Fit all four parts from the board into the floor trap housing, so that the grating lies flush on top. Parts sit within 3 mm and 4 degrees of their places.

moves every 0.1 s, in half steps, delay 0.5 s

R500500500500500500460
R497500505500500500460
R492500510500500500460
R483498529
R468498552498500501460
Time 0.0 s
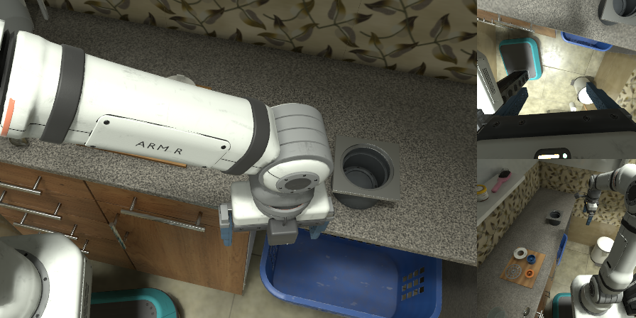C560 R513652308500600500600500509110e429557298

R455500572498500501460
R448500584500500500460
R445502589502500499460
R445504591502500499460
R445514589500500500466
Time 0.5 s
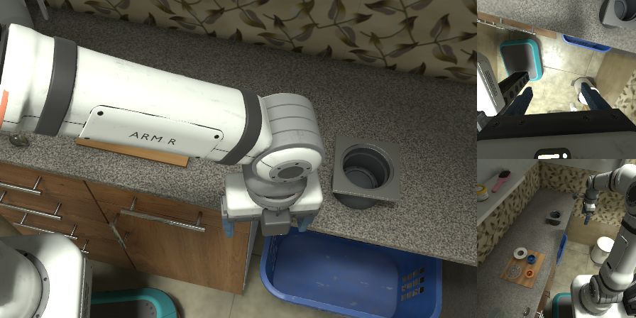C560 R509652314500600500600500509082e426556300

R446526586
R448542584
R450554579502500501500
R452562577
R453564574
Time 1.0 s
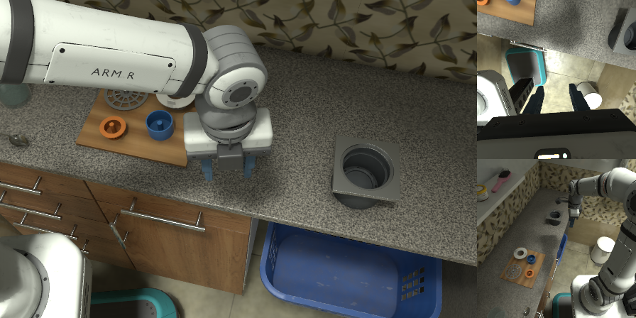C560 R497653335501600499600500509042e420555302

R453564574
R455566574
R455566574
R455566574
R453564574
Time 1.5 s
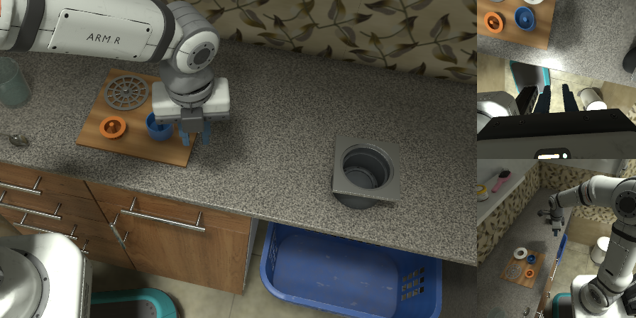C560 R482668358500600499600500509021e423556311

R454562576
R458554569
R464542559
R475528540
R487514520
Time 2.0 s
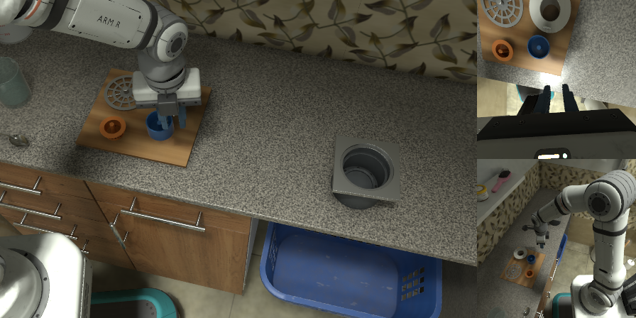C560 R470685378500600499600500509021e429562326

R496504507
hold
hold
R501502502
R497506503
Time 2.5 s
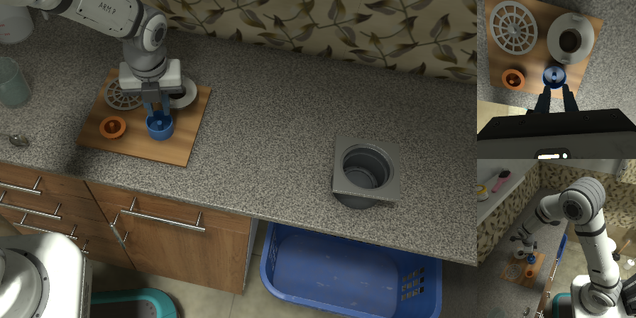C560 R462695391500600499600500508021e430567338

R495512503
R497526503
R498540501
R500548500
R500546500
R499538498
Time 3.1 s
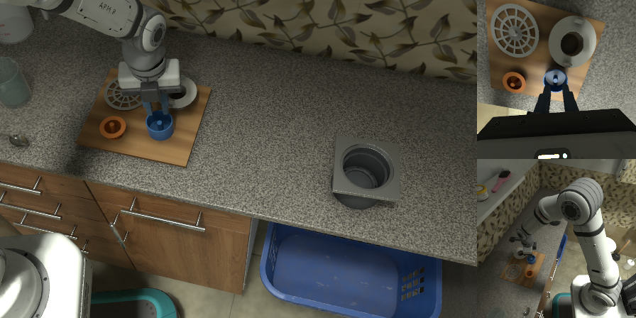C560 R461696392500600500600500509021e430568340

R499526498
R500516500
hold
R502504499500500500479
hold
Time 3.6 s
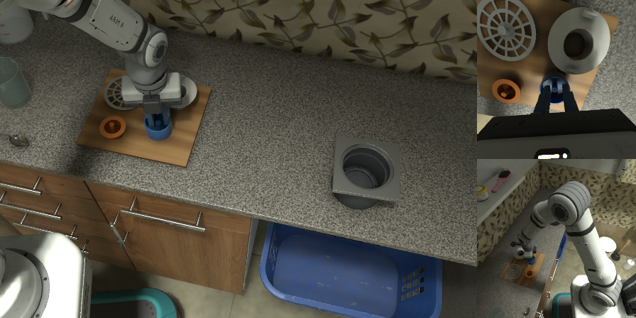C560 R461707392500600499600500509021e434573347

hold
hold
hold
hold
hold
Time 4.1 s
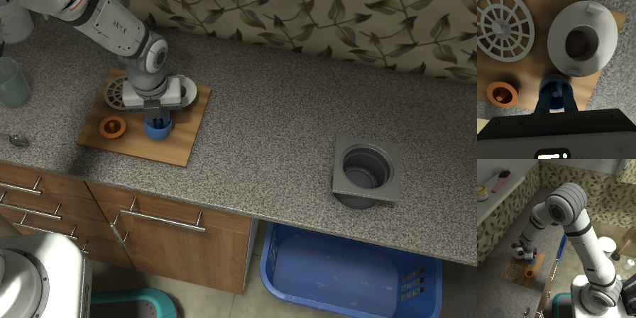C560 R461709392500600500600500509012e435574348

R500500500
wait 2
R500492500
R504482499
R517458495
R534436489
R553426482
R571428477
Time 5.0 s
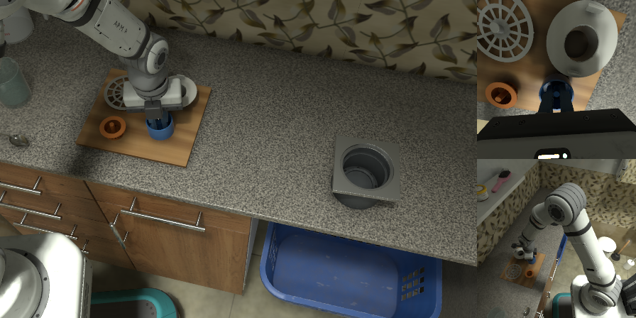C560 R461709392500600500600500509011e435573348

R585440476
R592454474
R598474470
R599492468
R601500467
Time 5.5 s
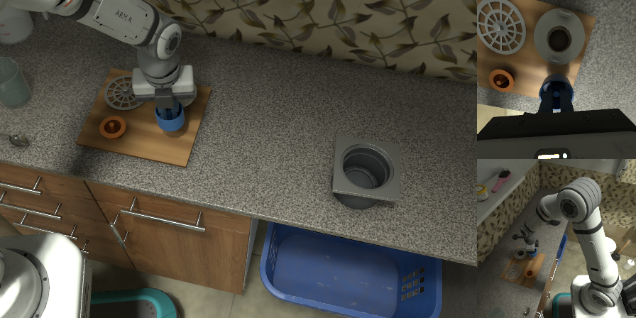C560 R472693389500600500600500509011e435568337

R602500469
R602500469
R602502469
R601500467
R601500467
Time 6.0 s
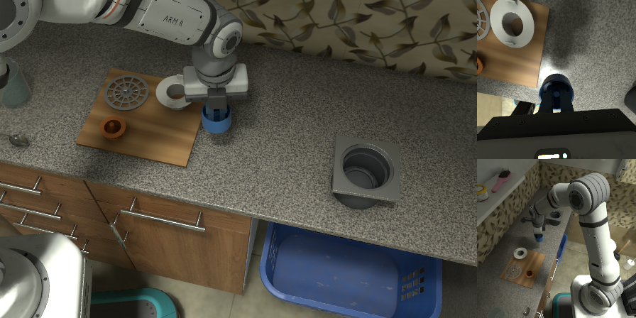C560 R497687381499600500600501509011e445570332

R601500467
R602502469
R602500469
R602500469
R599500468
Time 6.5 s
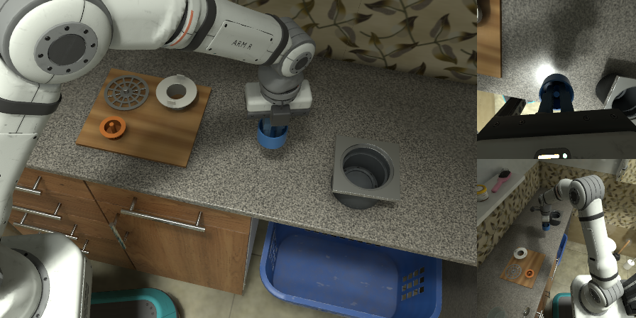C560 R525687372499600500600501509011e460578331

R593502469
R578504475
R559506482
R535508491
R515510496
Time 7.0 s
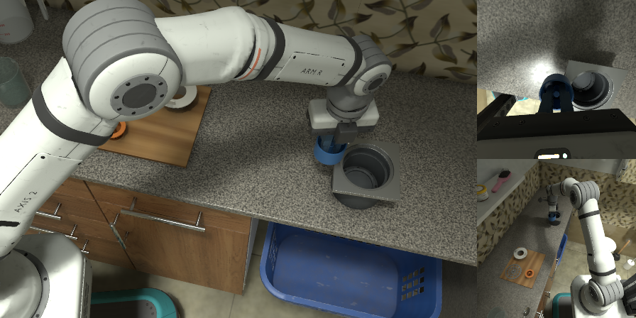C560 R552687364499600500600501509011e475591328

R506508498
hold
hold
hold
R500498500504500501500
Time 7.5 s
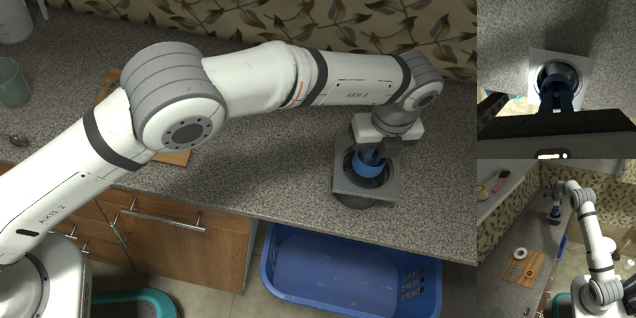C560 R565689360500600500600500509011e484601327

R500498500509500502500
R499498498
hold
hold
R501506504
R500516506
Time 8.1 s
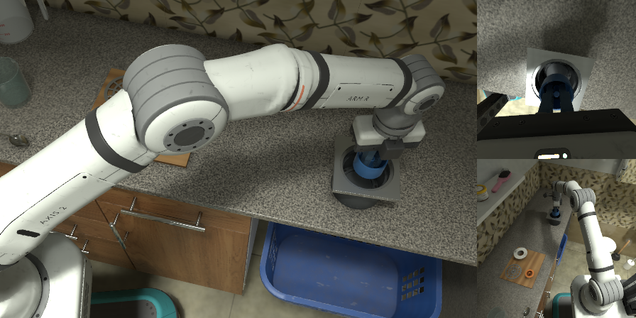C560 R566689359499600503600500509011e484601326

R499536504
R499550502
R500558500502500499500
R500556500
R499550498
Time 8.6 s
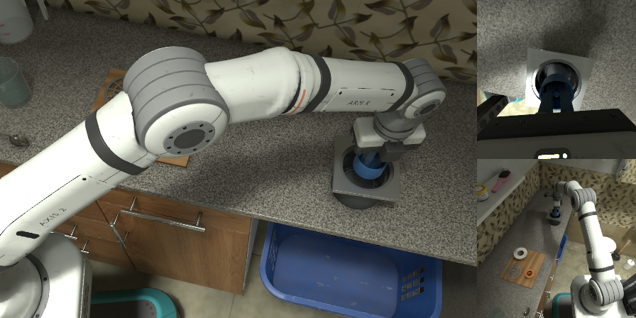C560 R566691360499600504600500509011e485602326

R500538500
R500528500
R500518500
R500510500
hold
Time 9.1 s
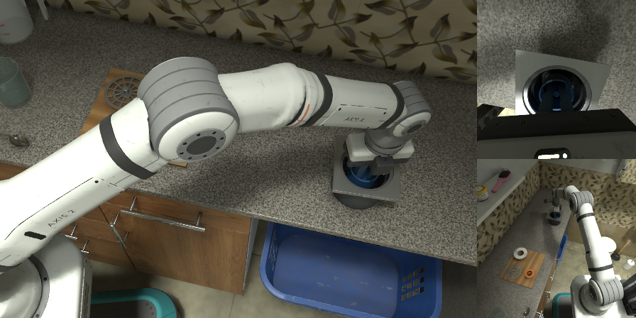C560 R566705360499600505600500509011e488607327

R500502500
hold
hold
R500502500500500500510
hold
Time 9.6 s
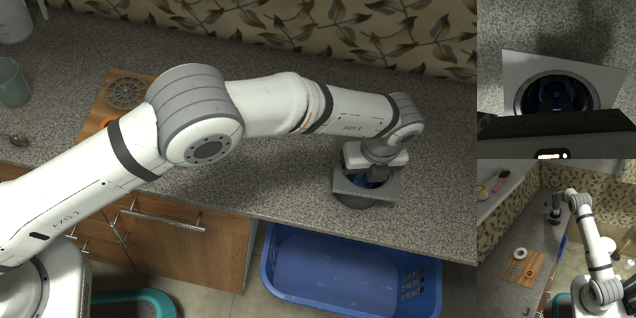C560 R566709360499600505600500509011e489610328

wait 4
R500492500
R500478500
R500452500
R500432500498500501492
R498426501498500499500
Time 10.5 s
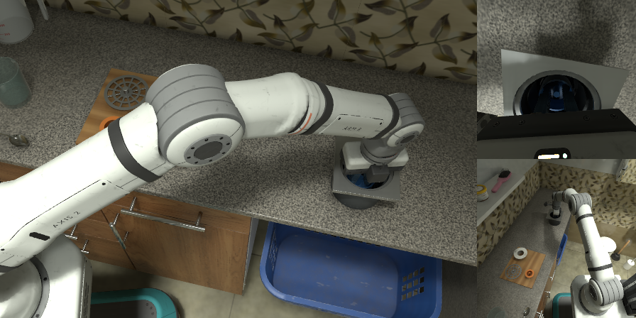C560 R566710360499600505600500509021e489610328

R493436504496500499500
R474460513494500500500
R453482525494500500500
R427496538
R411498548
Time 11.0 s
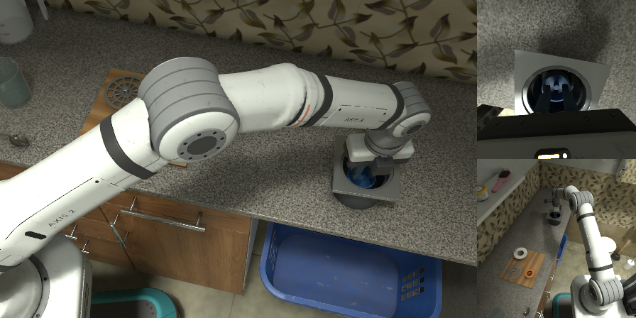C560 R566699360499600504600500509020e486604327

R404498552
R402500552
R402500552
R402500552
R402498552
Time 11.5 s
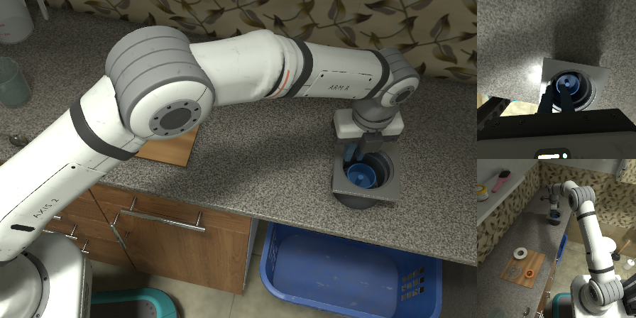C560 R554691366500600500600500509013e476593331

R402498551
R402498552
R402500552
R402500552
R402500552
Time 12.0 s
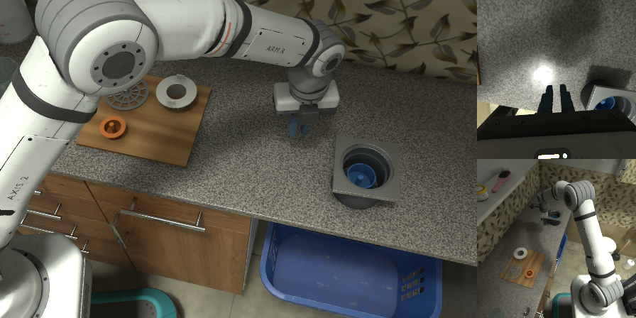C560 R527691381500600500600500509013e462582337

R402500551
R404500552
R404498552
R407502549
R420512542
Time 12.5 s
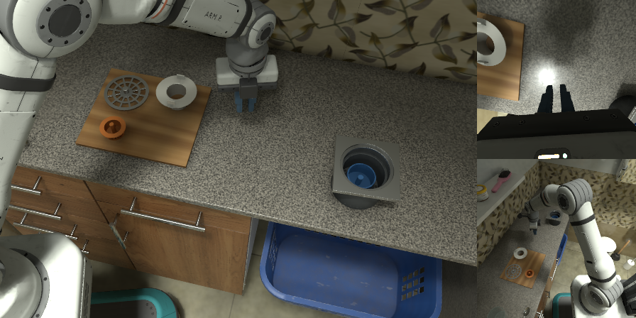C560 R501691395500600500600500509013e448577342

R438524533
R464526520
R484520508
R494510502
hold
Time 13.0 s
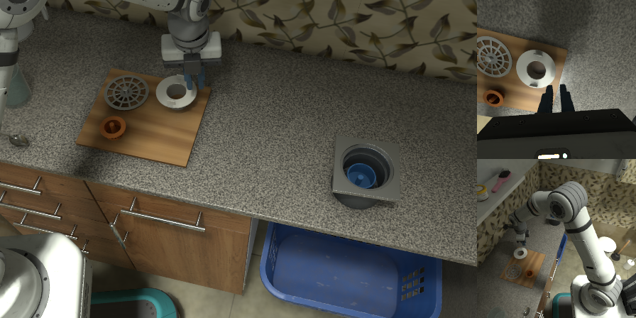C560 R476692408500600500600500509013e437575348

hold
hold
R502506499
R499516498
R499532498
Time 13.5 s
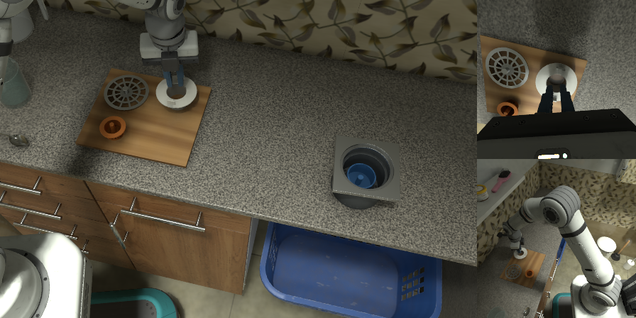C560 R468697412500600500600500509013e435576352

R500542500
R500542500
R500532500
R499520498
R499510498500500500510
hold
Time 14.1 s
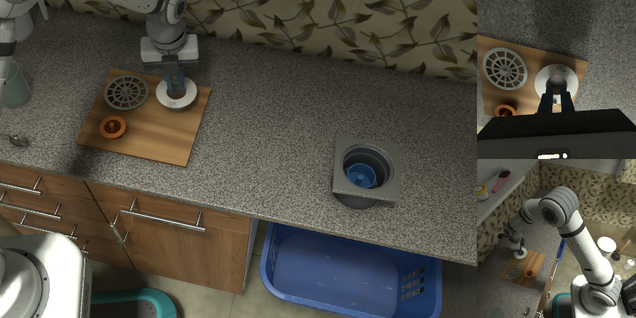C560 R469701412500600500600500509013e437579354

R500500500
hold
hold
hold
R500490500500498500500
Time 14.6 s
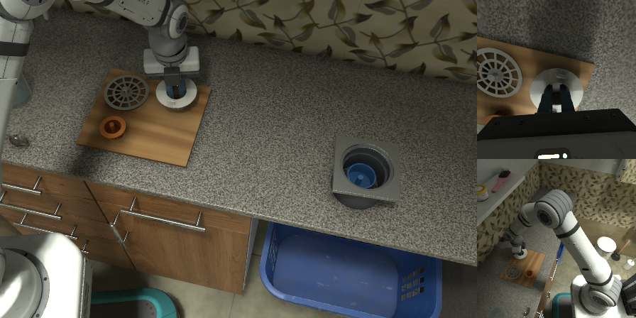C560 R469708412500600500600500509013e438582357

R503478497
R520452489500492500500
R538430480500488500500
R558420470500490500500
R573424462
R585442455
